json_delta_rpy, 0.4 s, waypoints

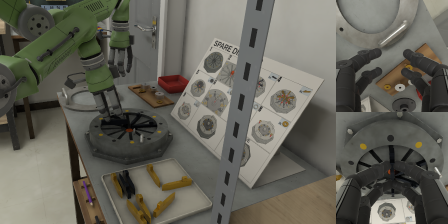R 362 68 85, 29 -3 -96, 12 99 0, 2, tips 19 -8 146, 18 10 146, -18 5 145, -18 -5 145. L 437 371 109, 0 0 -100, 52 85 0, 34, tips 18 25 147, 18 -25 147, -18 -25 147, -18 25 147. Base. Camera 257 -685 472, 30 84 -44, 95 -31 6

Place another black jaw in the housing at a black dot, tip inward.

{"right": {"position": {"x": 0.2, "y": -1.0, "z": -10.5}, "rotation": {"roll": 0.8, "pitch": 0.6, "yaw": 0.9}, "grip": 0.00, "thumb": {"thumb_x": -0.1, "thumb_y": 22.0, "thumb_z": -12.6}, "index": {"index_x": 0.0, "index_y": -31.6, "index_z": -19.2}, "middle": {"middle_x": 0.0, "middle_y": -27.3, "middle_z": -17.8}, "ring": {"ring_x": 0.0, "ring_y": 27.3, "ring_z": -17.8}}, "left": {"position": {"x": 0.1, "y": 0.1, "z": -0.1}, "thumb": {"thumb_x": 0.0, "thumb_y": 0.1, "thumb_z": 0.1}, "index": {"index_x": 0.0, "index_y": -0.1, "index_z": 0.3}, "middle": {"middle_x": 0.0, "middle_y": -0.7, "middle_z": -0.3}, "ring": {"ring_x": 0.0, "ring_y": -0.1, "ring_z": -0.2}}, "base": {"forward": 0.2, "left": 0.1, "turn_left": 0.0}}
